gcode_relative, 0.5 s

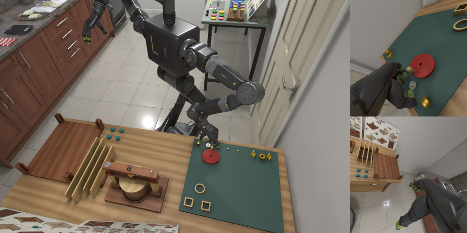R 271 -318 437, 0 0 -100, 100 0 0, 96, tips 15 -12 123, 21 106 124, 4 106 125, -13 107 122, -28 104 102. L 122 444 34, 0 0 -100, 26 -97 0, 23, tips 17 -20 107, 16 -73 108, 6 -44 74, -10 -40 66, -21 -39 59. Base. Camera 696 861 1042, -42 -52 -74, -74 67 -4

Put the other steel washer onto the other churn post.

T2 G91 G1 X-0.8 Y-0.3 Z-17.0 A0.0 B0.0 C0.0 S23.1
